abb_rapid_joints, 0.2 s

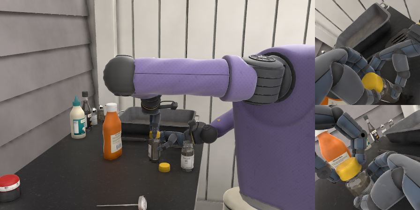R joints 73 -12 -110 61 -30 -29 -171, 519 259 46, 0 94 -34, 100 0 1, 35, tips 17 13 105, 26 63 107, 7 63 107. L joints 108 64 -116 116 65 -38 31, 519 265 103, 1 1 -100, -85 53 0, 30, tips 16 -14 106, 26 -59 107, 7 -59 107. Torso joints 253. Camera -365 842 488, 80 -54 -26, -55 -83 1
T_ROB_R: MoveAbsJ [73.0,-11.7,-110.0,60.7,-29.5,-29.3,-171.0], vmax, fine, tool0;
T_ROB_R: g_MoveTo 34.9;
T_ROB_R: Set_thumb [16.6,12.9,105.5];
T_ROB_R: Set_index [26.3,63.4,106.8];
T_ROB_R: Set_middle [7.2,63.4,106.8];
T_ROB_L: MoveAbsJ [108.3,63.8,-115.8,115.5,65.0,-38.5,31.3], vmax, fine, tool0;
T_ROB_L: g_MoveTo 30.1;
T_ROB_L: Set_thumb [15.7,-13.7,105.6];
T_ROB_L: Set_index [26.3,-59.4,106.7];
T_ROB_L: Set_middle [7.2,-59.4,106.7];
Set_torso [253.2];

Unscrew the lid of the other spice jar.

T_ROB_R: MoveAbsJ [72.7,-11.9,-110.2,60.2,-29.5,-29.3,-171.1], vmax, fine, tool0;
T_ROB_R: g_MoveTo 20.0;
T_ROB_R: Set_thumb [20.1,49.5,93.3];
T_ROB_R: Set_index [26.3,36.6,94.9];
T_ROB_R: Set_middle [7.2,47.6,101.5];
T_ROB_L: MoveAbsJ [105.3,63.0,-112.2,119.7,50.9,-49.1,56.7], vmax, fine, tool0;
T_ROB_L: g_MoveTo 14.9;
T_ROB_L: Set_thumb [22.7,-52.3,91.1];
T_ROB_L: Set_index [26.3,-33.6,94.3];
T_ROB_L: Set_middle [7.2,-43.6,101.3];
